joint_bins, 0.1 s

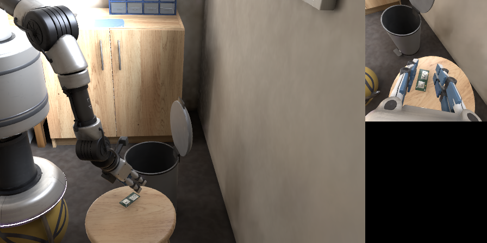R joints 88 94 73 -108 -36 22, 191 -454 520, 56 2 -83, 3 -100 0, 49. Torso joints 22. Camera -426 -1126 1299, 68 52 -51, 63 -78 4

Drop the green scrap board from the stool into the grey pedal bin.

127 135 119 126 128 131 103 128
